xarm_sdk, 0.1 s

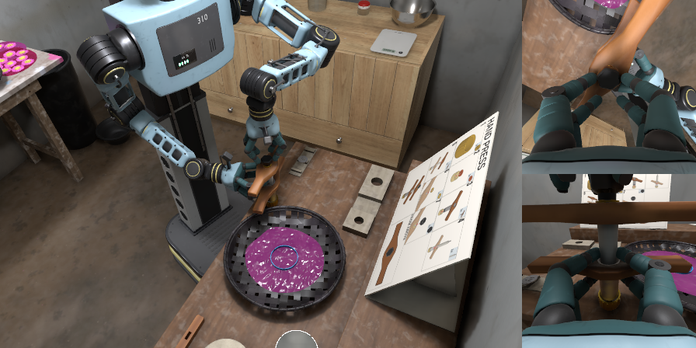R 411 -30 887, 88 48 0, 48 -88 0, 16, tips 18 -17 130, 19 15 129, -19 20 130, -19 -20 130. L 399 -17 984, 1 -1 -100, -55 -84 1, 31, tips 18 24 131, 19 -23 131, -19 -18 131, -19 19 131. Base. Camera 1025 -522 1745, -55 42 -72, 67 74 -8
right.set_servo_cartesian([411.0, -30.1, 887.0, -47.7, -89.9, -103.4])
right.set_gripper_position(122)
right.move_thumb(18.2, -16.8, 129.8)
right.move_index(18.6, 15.4, 129.3)
right.move_middle(-18.6, 19.8, 130.1)
right.move_ring(-18.6, -19.8, 130.0)
left.set_servo_cartesian([399.1, -17.3, 984.2, 179.7, -0.7, -33.3])
left.set_gripper_position(234)
left.move_thumb(18.4, 23.5, 130.8)
left.move_index(18.6, -23.5, 130.9)
left.move_middle(-18.6, -17.9, 130.9)
left.move_ring(-18.6, 19.3, 130.7)
base.move(0.0, 0.0, 0.0)

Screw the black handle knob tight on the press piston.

right.set_servo_cartesian([411.0, -30.4, 886.7, 2.7, -89.8, -153.8])
right.set_gripper_position(9)
right.move_thumb(19.1, 13.2, 112.9)
right.move_index(19.6, -28.6, 95.3)
right.move_middle(-18.6, -29.4, 84.1)
right.move_ring(-18.6, 30.0, 82.1)
left.set_servo_cartesian([407.8, -10.5, 984.8, 180.0, -1.1, -67.9])
left.set_gripper_position(66)
left.move_thumb(18.4, -6.6, 115.7)
left.move_index(18.6, 19.1, 104.3)
left.move_middle(-18.6, 20.4, 104.3)
left.move_ring(-18.6, -19.1, 105.0)
base.move(0.1, 0.0, 0.0)
